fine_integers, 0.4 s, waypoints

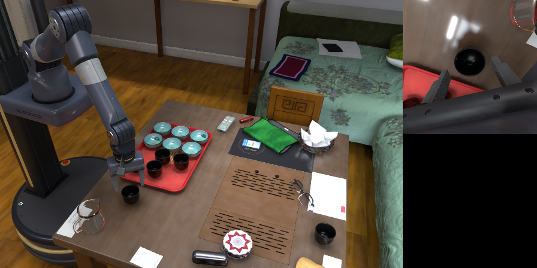R 515 -202 85, -1 0 -100, -73 -68 1, 76. Base. Camera 1055 -883 930, -30 74 -60, 92 38 1
51485,-20237,8539,28780,-12463,-137,7573,0,0,0

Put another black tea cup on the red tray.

51467,-20284,4776,28759,-12458,-132,7573,0,-24,1
